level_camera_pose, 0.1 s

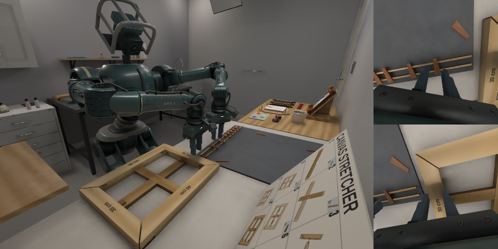R 39 346 630, 4 100 9, -60 9 -79, 30. L 143 345 756, 0 100 0, -87 0 -49, 28. Base. Camera 422, 0 35 94, 100 0 0
R510586407504600509440509421030 L536586439500600500413500451028 B500500500

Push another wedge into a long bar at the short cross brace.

R510586407504600509440510421030 B477522543
